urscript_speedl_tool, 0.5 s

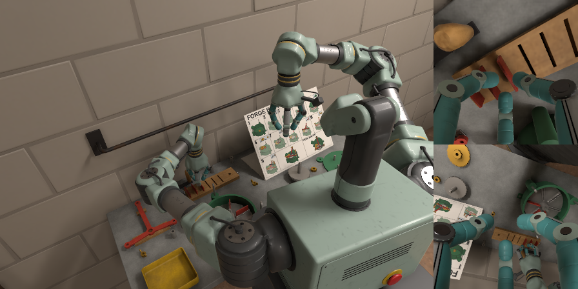R 166 487 721, 0 100 0, -95 0 -32, 31, tips 0 -24 147, 20 12 147, -20 12 147. L -154 810 865, -3 100 6, 86 0 51, 19, tips 0 18 147, 15 -9 147, -15 -9 146. Base. Camera 876, -6 59 81, 100 10 0

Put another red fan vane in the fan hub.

speedl(in_tool([0.000, 0.000, 0.000, 0.00, 0.00, 0.00]), a=5) # right
rq_move(197) # right
set_thumb([0.000, 0.000, 0.000]) # right
set_index([0.000, 0.000, 0.000]) # right
set_middle([0.000, 0.000, 0.000]) # right
speedl(in_tool([-0.003, -0.003, 0.050, 0.01, 0.01, 0.00]), a=5) # left
rq_move(208) # left
set_thumb([0.000, 0.006, 0.000]) # left
set_index([0.005, -0.005, 0.000]) # left
set_middle([-0.005, -0.001, 0.000]) # left
set_base([0.000, 0.000, 0.000])
